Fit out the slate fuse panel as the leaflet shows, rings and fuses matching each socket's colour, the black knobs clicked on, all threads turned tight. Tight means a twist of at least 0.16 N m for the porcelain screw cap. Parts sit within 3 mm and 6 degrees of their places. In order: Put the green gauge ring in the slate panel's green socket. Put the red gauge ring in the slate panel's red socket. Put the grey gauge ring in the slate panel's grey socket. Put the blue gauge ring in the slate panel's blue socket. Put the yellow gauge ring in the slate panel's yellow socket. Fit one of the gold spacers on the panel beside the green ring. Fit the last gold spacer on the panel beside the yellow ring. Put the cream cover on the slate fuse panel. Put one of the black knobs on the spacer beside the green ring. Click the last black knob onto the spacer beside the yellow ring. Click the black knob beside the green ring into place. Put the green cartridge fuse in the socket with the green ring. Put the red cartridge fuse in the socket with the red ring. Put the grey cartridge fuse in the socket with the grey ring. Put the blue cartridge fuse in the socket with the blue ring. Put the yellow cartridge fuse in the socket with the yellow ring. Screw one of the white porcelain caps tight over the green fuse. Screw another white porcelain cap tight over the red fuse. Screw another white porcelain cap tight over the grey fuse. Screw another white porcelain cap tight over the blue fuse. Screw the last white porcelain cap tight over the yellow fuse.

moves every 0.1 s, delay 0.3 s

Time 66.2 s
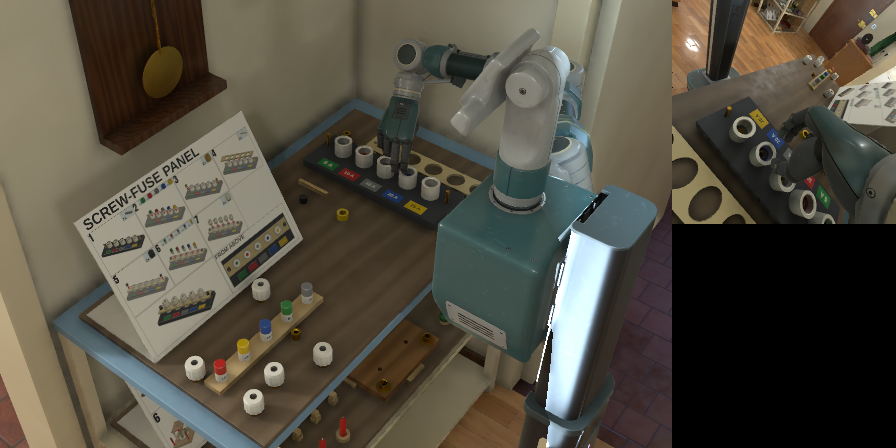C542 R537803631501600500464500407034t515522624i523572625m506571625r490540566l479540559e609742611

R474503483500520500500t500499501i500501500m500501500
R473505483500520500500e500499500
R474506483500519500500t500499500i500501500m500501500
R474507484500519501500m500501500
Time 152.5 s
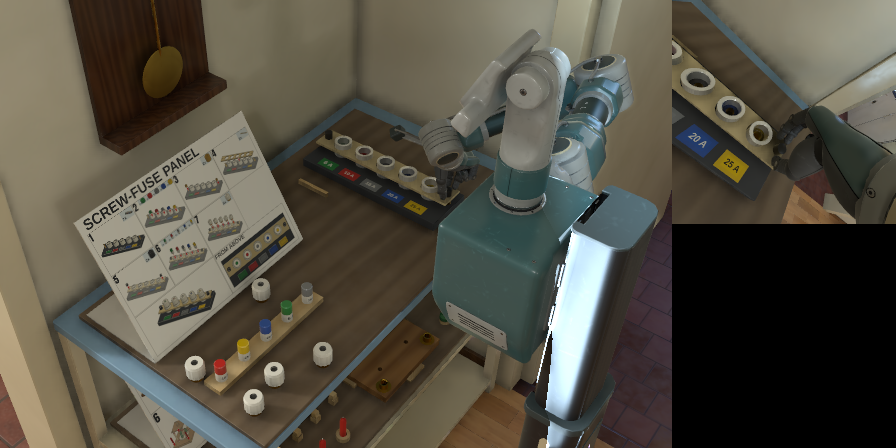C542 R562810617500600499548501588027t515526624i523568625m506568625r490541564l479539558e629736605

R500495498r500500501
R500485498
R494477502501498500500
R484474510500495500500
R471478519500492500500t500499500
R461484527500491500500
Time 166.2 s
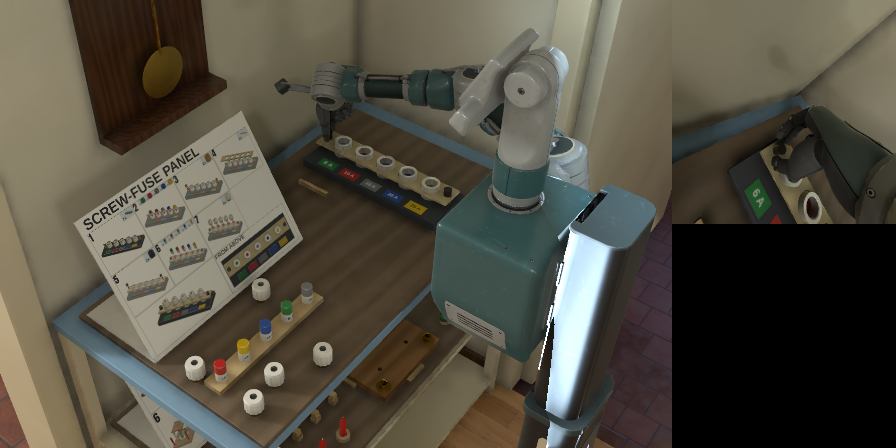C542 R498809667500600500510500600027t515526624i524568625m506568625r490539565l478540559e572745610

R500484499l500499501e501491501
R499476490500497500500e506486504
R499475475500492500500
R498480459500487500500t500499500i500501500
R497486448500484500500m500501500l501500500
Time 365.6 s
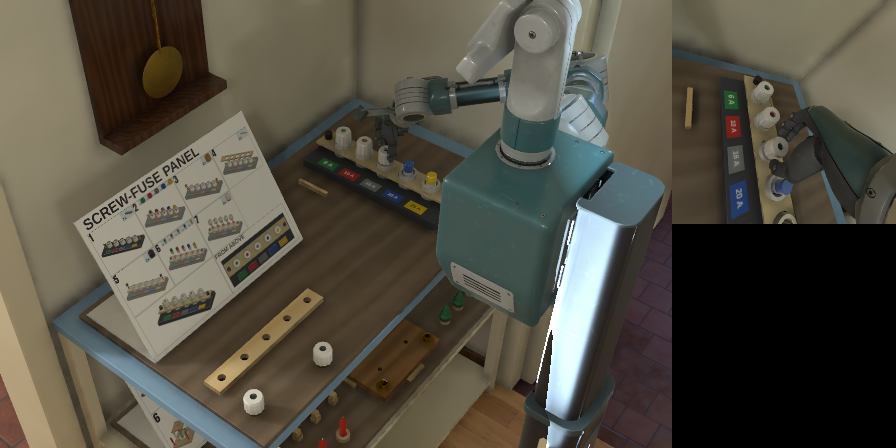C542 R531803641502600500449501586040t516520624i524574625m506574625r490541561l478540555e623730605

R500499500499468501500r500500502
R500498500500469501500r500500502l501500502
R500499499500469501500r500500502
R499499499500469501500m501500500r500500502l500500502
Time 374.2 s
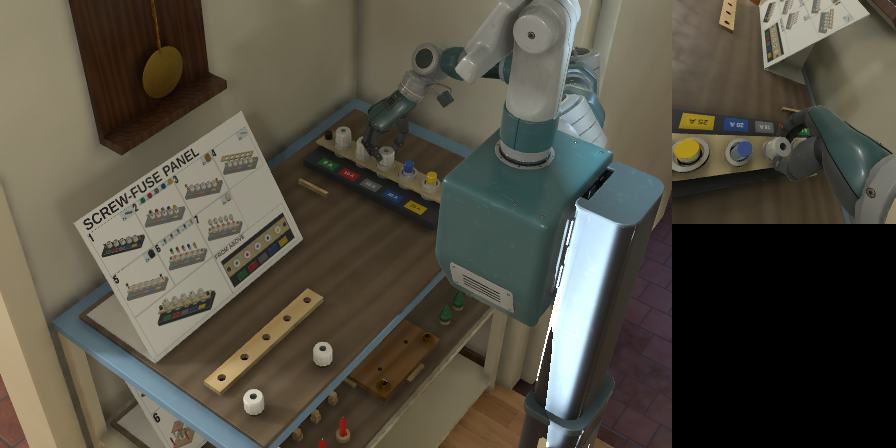C542 R531805642500600500401500484026t514527624i524569625m506567624r490541557l478542552e618731606

R500500496500533501500
R500500496500529500500
R500499496500519500500
R500499496500508500500
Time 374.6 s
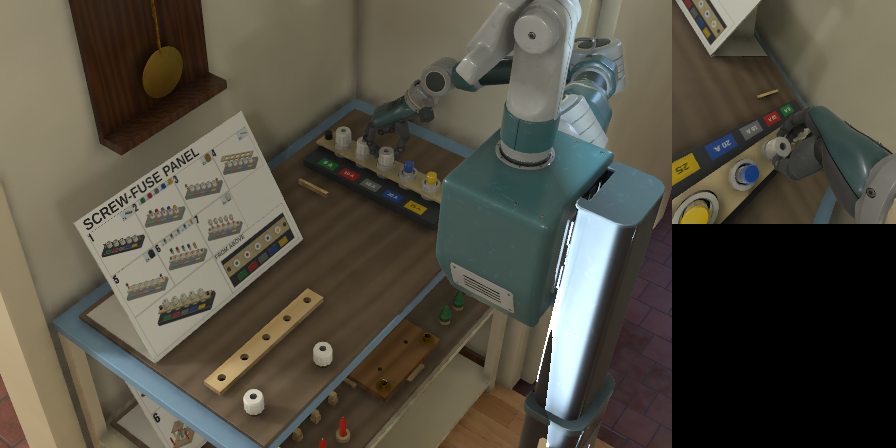C542 R531805642500600500405500532026t515527624i524569625m506567624r490542556l478541551e625726605

hold
hold
hold
R500500496500513500500e501506498
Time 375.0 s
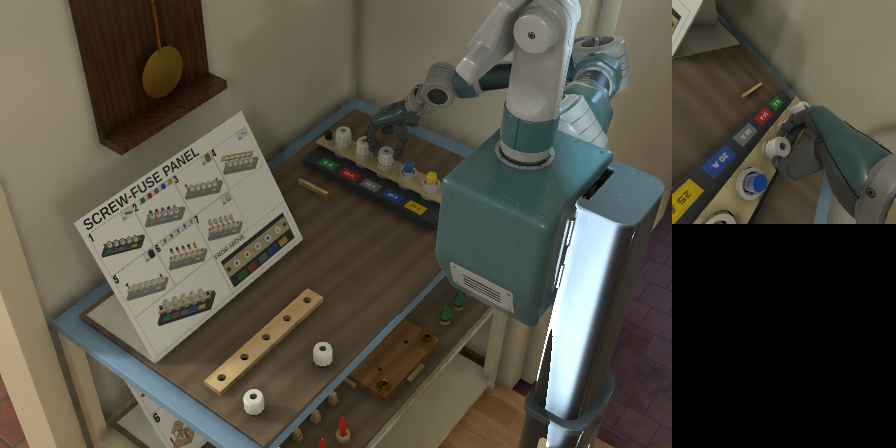C542 R531805642500600500410500543026t515527624i524569625m506567624r490542556l478541551e626726605

R499500496500526500500e501514496
R500500496500534500500e499523494
R500499498501527500500e498520495
R501499499501515500500t513530488r499501499
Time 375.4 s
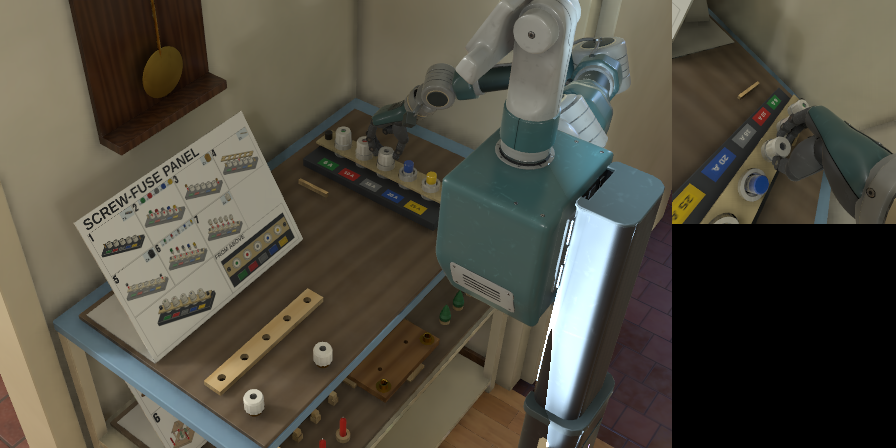C542 R531805642500600500418500557026t512528624i524569625m506568625r490542556l478541551e626728604

R501499499
Rt518530488m499482494
hold
Rt514522493i498489497m499487496
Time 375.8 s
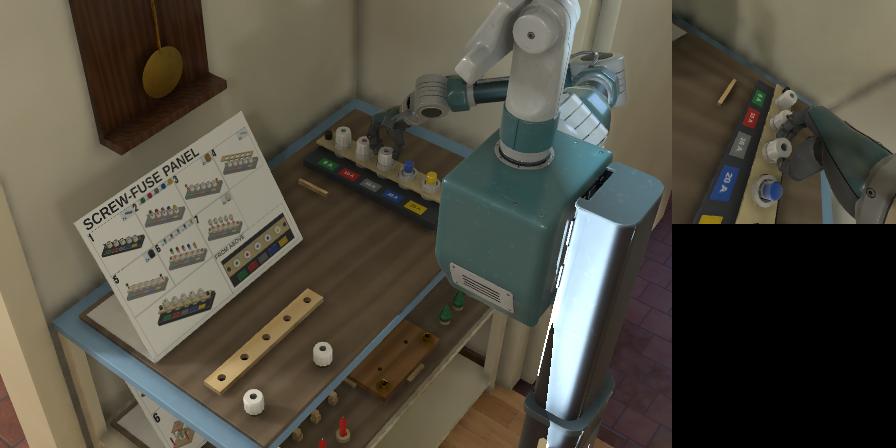C542 R531805641500600501433499574025t507528623i525567625m507569625r489543556l478542551e626733603

Rt504506499i499497499m499496499
Rt499499500i500501500m499500500
Rt500499500m499501500
Rt500498500i499501500m500501500
Rt500498500i499502500m500502500
Rt502492500i499506500m500506499r500499502l500500501
Rt505493501i499507500r500499504l501499504
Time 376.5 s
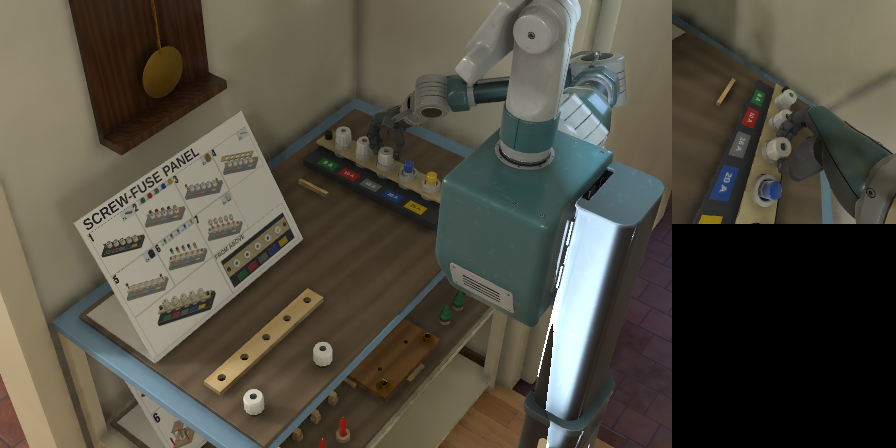C542 R531805642500600501434500575029t506527623i525569625m507572626r489543556l478542551e626733603

Rt506495501i499505500m500503500r500498507l501497504
Rt505498501i500499500m500499500l501498505
Rt504500500i500498500m500498500r500500502l500500503
Rr500500502l501500503
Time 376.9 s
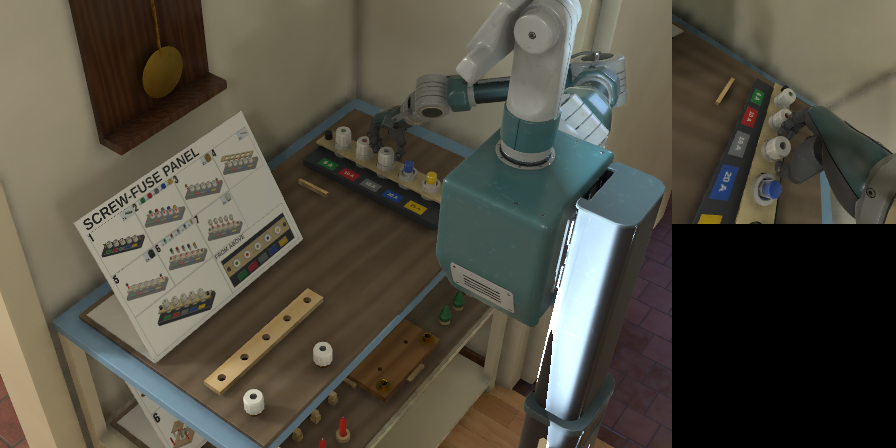C542 R531805642500600501434500575042t510520624i524576625m507577625r490542559l478541553e626733603

Rr500500502
Rr500499503
Rr500500502l500500501
Rl500500501
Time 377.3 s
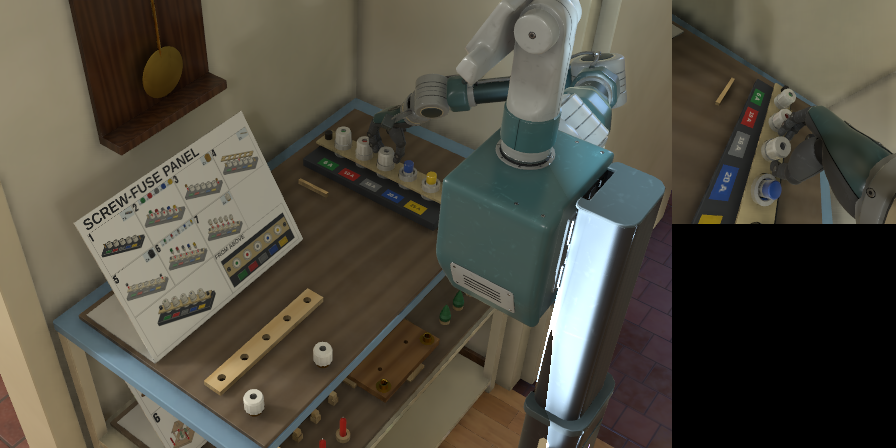C542 R531805642500600501434500575041t514519624i524575625m507575625r490541564l479539558e626733603

R500493498
R500483498
R497475490500498500500
R491473476500495500500t500499500
R485479461500492500500
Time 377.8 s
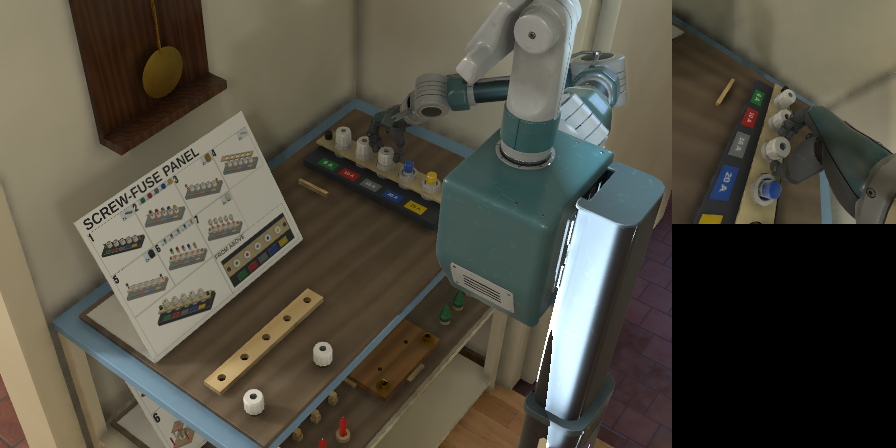C542 R531802642500600501434500575041t515519624i524575625m507575625r490540566l479539559e626732603

R480487451500490500500i500501500
R478496445500488500500
R477501443500488499500m500501500
R477503443500488499500
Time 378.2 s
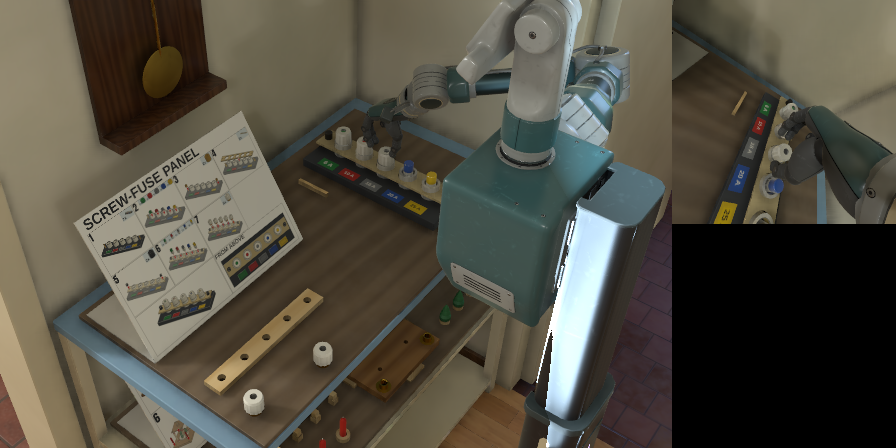C542 R525794626500600501426499567042t514519624i524575625m507575625r490540566l479539559e626731603

R477503443499488500500t501499500
R477503443499487500500e480518500
R478503443500487500500i500501500e477519500
R477503443500487500500
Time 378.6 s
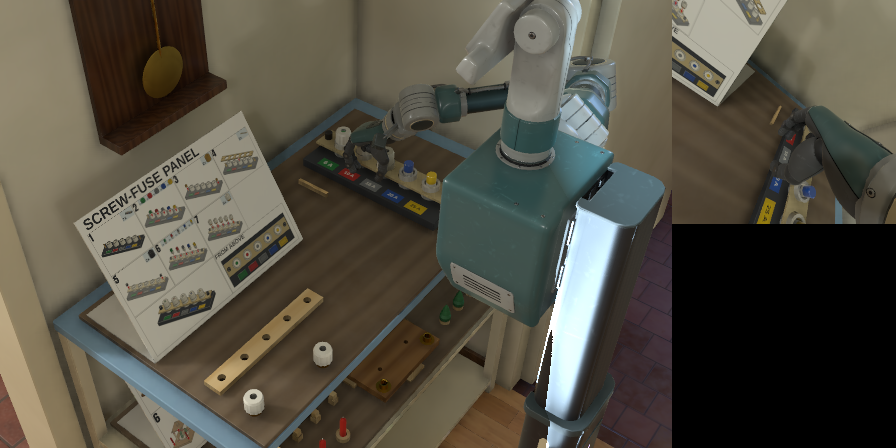C542 R516795604500600500416500554043t515518624i524576625m507576625r490540566l479539559e620738603

R478504443500488500500t500499500
R477503443500488500500
R477503444500488500500m499501500
R477503444500488500500
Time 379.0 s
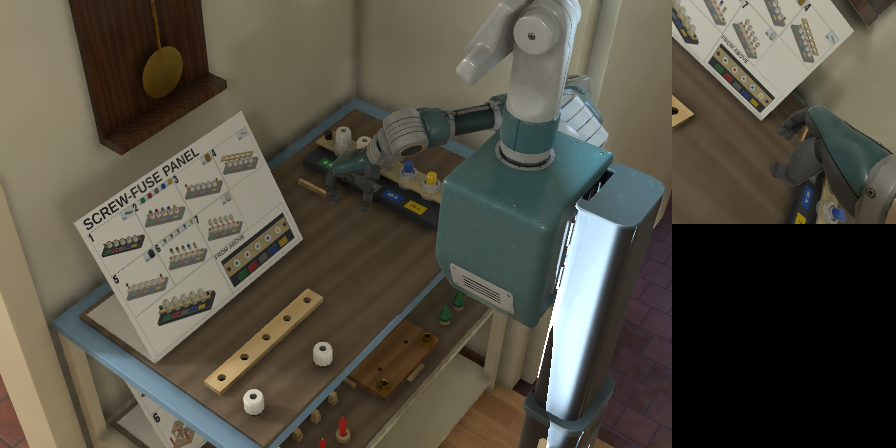C542 R507796581500600501408500538044t515517624i524577625m507576625r490540566l479539559e609747602

R478503444500488500500t500499500i500501500e462520489
R478503443499487500500
R477503443500487500500m500501500
R477503443500488500500
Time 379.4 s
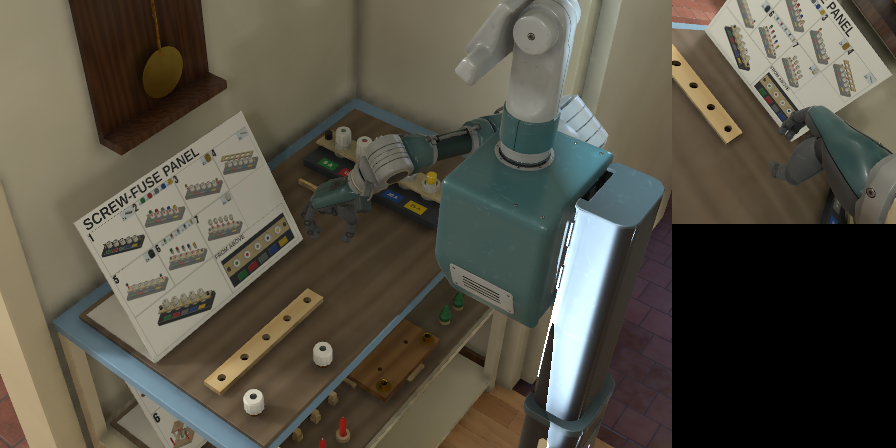C542 R497797559500600501402500522046t515517624i524577625m506577625r490540566l479539559e594757598

R477503443500488500500t500499500i500501500
R478504444500488500500e459512478
R478503444500488500500e459509477
R478503444500488500500e460508474
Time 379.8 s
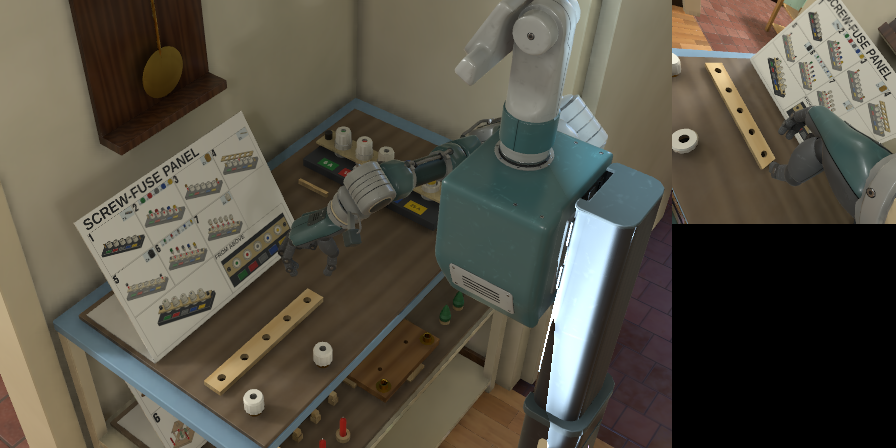C542 R488798536500600501400500505047t515516624i524578625m506578625r490540566l479539559e577765590

R478503443499487500500e461507471
R477504443499488500500e462505470
R477504444500488500500
R478506444500488501500
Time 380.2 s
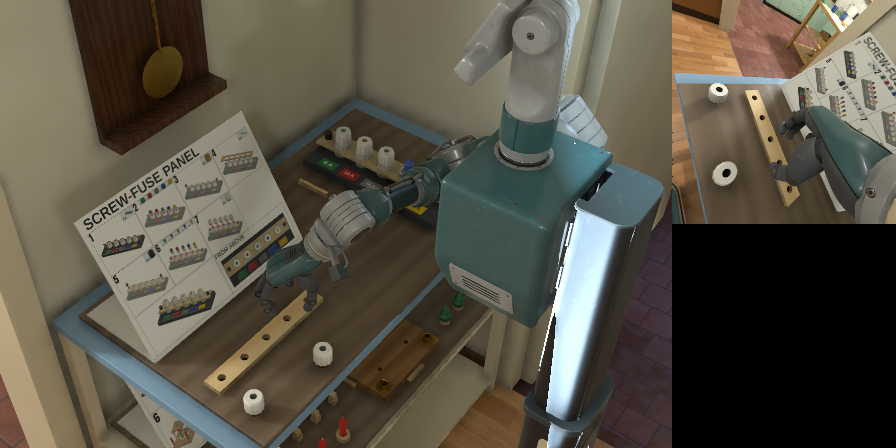C542 R481800517500600501401500490048t515516624i524578625m506578625r490540566l479539559e560768580

R478509445499488501500
R482515453499490500500
R487519466500493500500
R493516480500496501500
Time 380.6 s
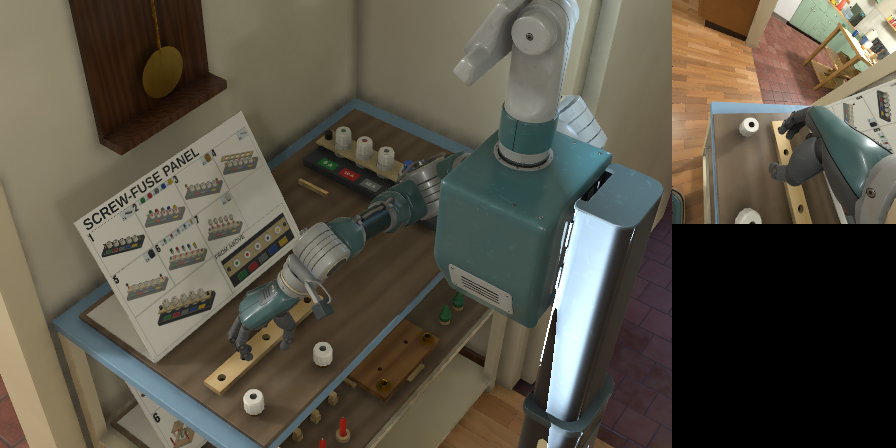C542 R470803492500600500404500471048t515516624i524578625m506578625r490540566l479539559e546770566

R498508492
hold
R501500500
hold
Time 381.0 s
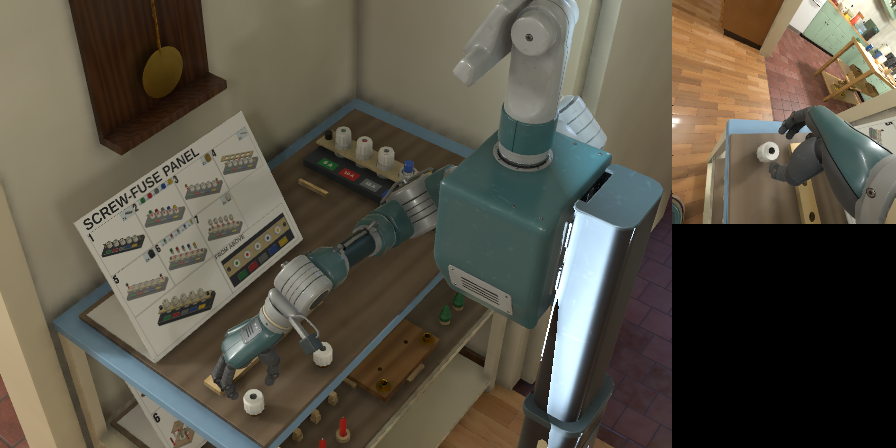C542 R468808485499600501406500466048t515516624i524578625m506578625r490540566l479539559e542771558

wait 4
R501500501
R501501501
hold
hold
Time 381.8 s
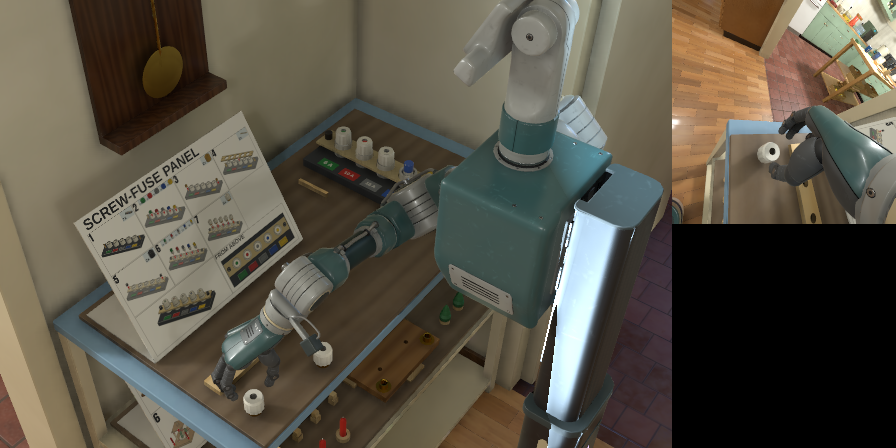C542 R468808485499600500406499466048t515516624i524578625m506578625r490540566l479539559e543771559

hold
R502507499
R503514498
R503520498e503503500
R501518499e502502500
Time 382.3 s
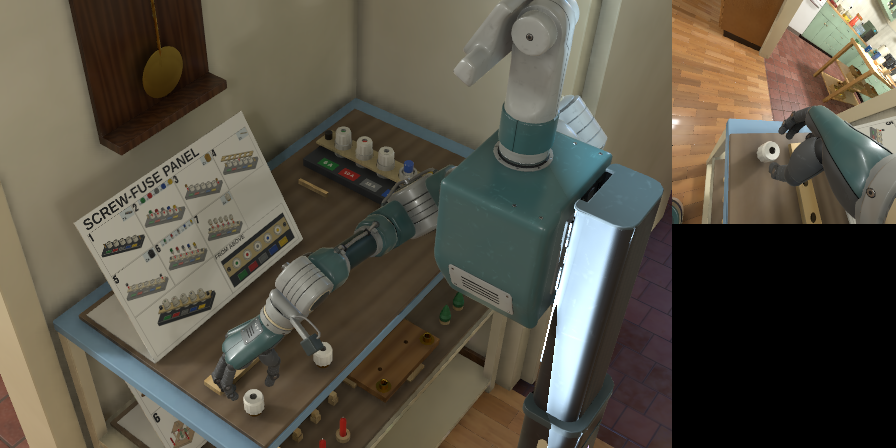C542 R468809485499600500406499466048t515516624i524578625m506578625r490540566l479539559e543771559

R500511500e502501500
Re502501499
R501500499500499500500
hold
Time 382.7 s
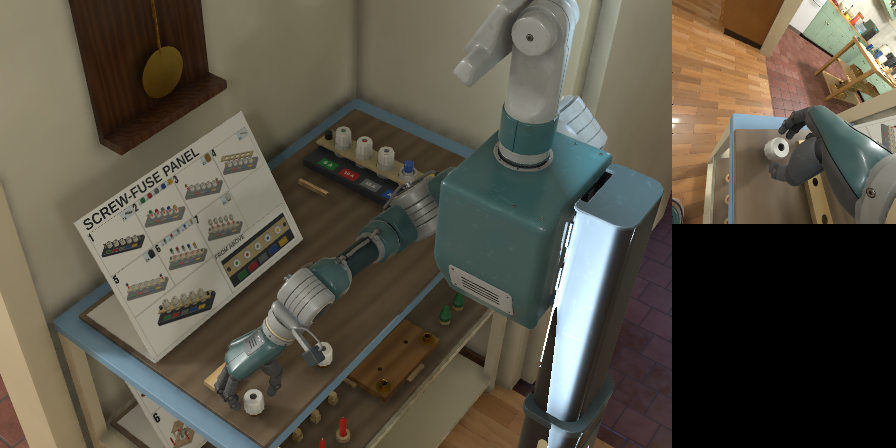C542 R468815485499600500406500467048t515516624i524578625m506578625r490540566l479539559e544772558

hold
hold
Rt500505500i500495500m500495500
Rt500511500i500489500m500489500
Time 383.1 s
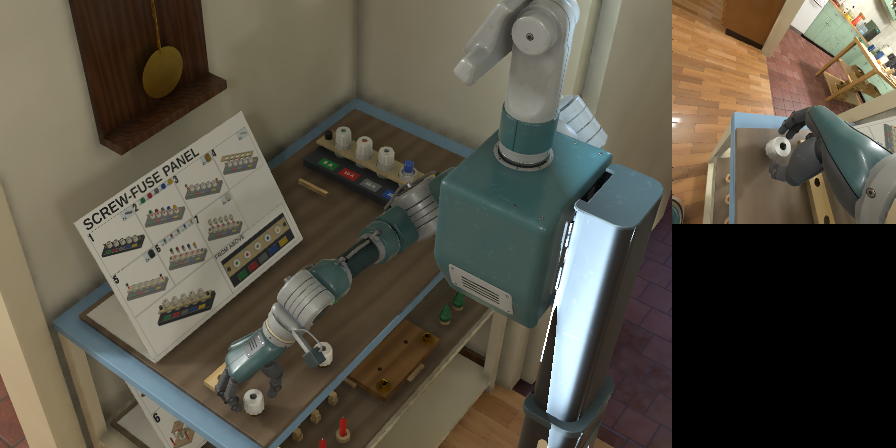C542 R468816485500600500406500466048t515516624i524578625m506578625r490540566l479539559e544772558

Rt500511500i500488500m500489500
Rt500500501i500499500m501500500
Rt501503499i499499499m500500499r500500499l500500499
Rt501510498i499496499m500497499r500500497l501500497
Rt501518495i499491498m500491497
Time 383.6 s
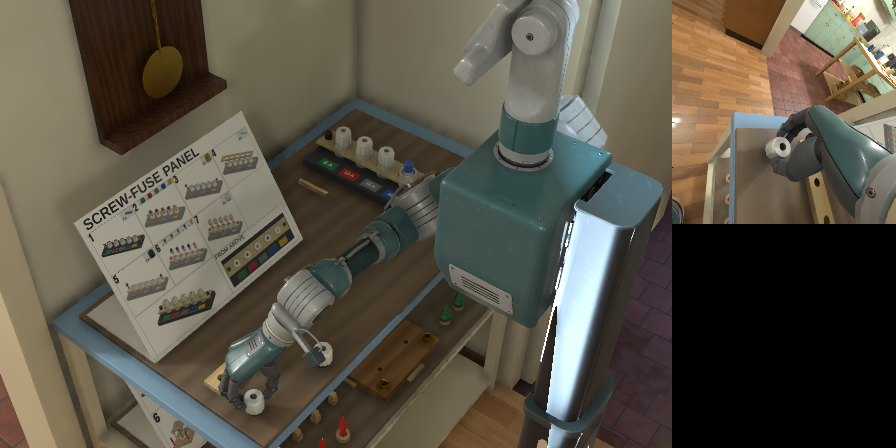C542 R468816485499600500406500466031t515523624i524569626m506569625r490540566l479539559e544772558

Rt501516496i499491498m500492498r500500497l501501497
Ri499490498m500492498r500500497
Rl500500498
Rt501511498i499493499m500494499r500500497l500500498
